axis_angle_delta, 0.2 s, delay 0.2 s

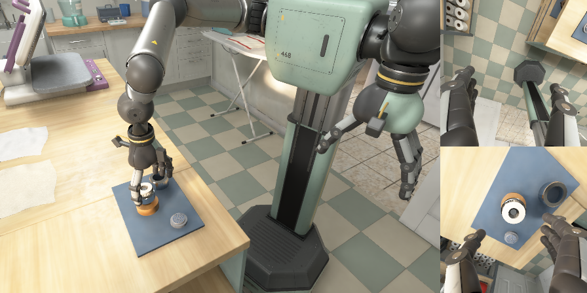R 646 -119 114, -1 -1 -100, -93 -37 1, 98, tips 0 -60 146, 23 57 147, 0 56 147, -23 57 147. L 471 308 323, 0 0 -100, 0 -100 0, 126, tips 0 76 145, 23 -74 147, 0 -74 147, -23 -74 147. Base. Camera 911 363 619, -60 -54 -59, -67 74 1

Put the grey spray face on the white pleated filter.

right position: -1.5 6.3 -0.9; rotation: -0.26 -0.01 -0.97 0.2; gripper: 7.4; thumb: 0.0 1.0 0.0; index: 0.0 -1.7 0.0; middle: 0.0 -1.4 0.0; ring: 0.0 -1.7 0.0
left position: 0.0 0.1 0.0; rotation: -0.66 0.75 0.01 0.1
base: 0.0 0.0 0.0
